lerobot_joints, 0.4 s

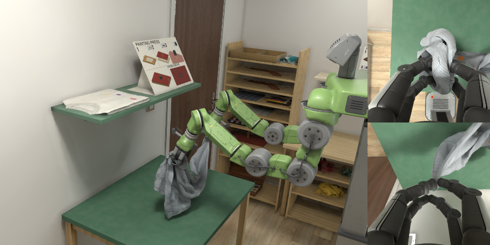R joints -1 23 44 56 136 124 48, 695 -188 1141, 40 0 -92, 0 100 0, 0, tips 18 7 143, 18 22 144, -18 4 147, -18 -5 147. L joints 0 7 66 48 41 -120 131, 659 199 1141, 41 0 -91, 0 -100 0, 3, tips 18 31 146, 18 11 140, -18 10 141, -18 28 145. Torso joints 834. Base. Camera -74 1514 1854, 45 -83 -33, -87 -49 5
{"right_j1.pos": -1.0, "right_j2.pos": 23.2, "right_j3.pos": 44.5, "right_j4.pos": 55.8, "right_j5.pos": 136.4, "right_j6.pos": 123.8, "right_j7.pos": 48.1, "right_grip.pos": 0, "right_thumb_x.pos": 18.4, "right_thumb_y.pos": 6.6, "right_thumb_z.pos": 143.1, "right_index_x.pos": 18.4, "right_index_y.pos": 22.1, "right_index_z.pos": 144.4, "right_middle_x.pos": -18.4, "right_middle_y.pos": 4.4, "right_middle_z.pos": 146.9, "right_ring_x.pos": -18.4, "right_ring_y.pos": -4.6, "right_ring_z.pos": 146.8, "left_j1.pos": 0.1, "left_j2.pos": 7.4, "left_j3.pos": 66.3, "left_j4.pos": 48.1, "left_j5.pos": 40.9, "left_j6.pos": -120.2, "left_j7.pos": 131.0, "left_grip.pos": 3, "left_thumb_x.pos": 17.7, "left_thumb_y.pos": 30.6, "left_thumb_z.pos": 145.6, "left_index_x.pos": 18.4, "left_index_y.pos": 11.3, "left_index_z.pos": 139.6, "left_middle_x.pos": -18.4, "left_middle_y.pos": 9.8, "left_middle_z.pos": 140.7, "left_ring_x.pos": -18.4, "left_ring_y.pos": 28.4, "left_ring_z.pos": 144.9, "t1.pos": 834.1, "forward.pos": 0.0, "left.pos": 0.0, "turn_left.pos": 0.0}

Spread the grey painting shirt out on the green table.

{"right_j1.pos": -1.0, "right_j2.pos": 23.2, "right_j3.pos": 44.5, "right_j4.pos": 55.8, "right_j5.pos": 136.5, "right_j6.pos": 123.9, "right_j7.pos": 48.0, "right_grip.pos": 0, "right_thumb_x.pos": 18.4, "right_thumb_y.pos": 28.3, "right_thumb_z.pos": 126.1, "right_index_x.pos": 18.4, "right_index_y.pos": -16.0, "right_index_z.pos": 123.7, "right_middle_x.pos": -18.4, "right_middle_y.pos": -38.0, "right_middle_z.pos": 111.5, "right_ring_x.pos": -18.4, "right_ring_y.pos": 37.7, "right_ring_z.pos": 111.5, "left_j1.pos": 0.1, "left_j2.pos": 7.4, "left_j3.pos": 66.3, "left_j4.pos": 48.2, "left_j5.pos": 40.8, "left_j6.pos": -120.1, "left_j7.pos": 131.0, "left_grip.pos": 0, "left_thumb_x.pos": 18.2, "left_thumb_y.pos": -0.6, "left_thumb_z.pos": 133.6, "left_index_x.pos": 18.4, "left_index_y.pos": 38.7, "left_index_z.pos": 115.3, "left_middle_x.pos": -18.4, "left_middle_y.pos": 39.0, "left_middle_z.pos": 115.2, "left_ring_x.pos": -18.4, "left_ring_y.pos": -12.0, "left_ring_z.pos": 126.5, "t1.pos": 834.2, "forward.pos": 0.0, "left.pos": 0.0, "turn_left.pos": 0.0}
